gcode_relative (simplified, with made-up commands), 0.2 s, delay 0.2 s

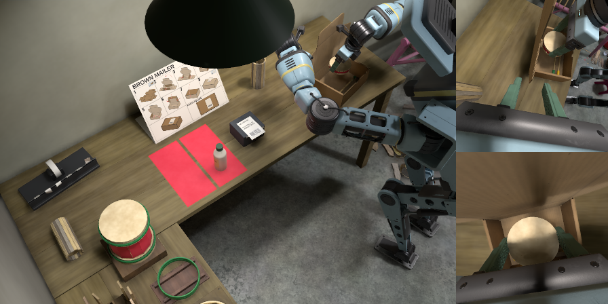R 570 -41 118, 31 -1 -95, -2 -100 0, 84. L 635 137 215, -2 -59 -81, -100 2 1, 40. Base. Camera -76 1363 1531, 40 -44 -81, -76 -65 -3

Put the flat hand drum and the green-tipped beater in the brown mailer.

T1 G91 G1 X4.8 Y-0.1 Z-17.4 A0.0 B0.0 C0.0 S81.6
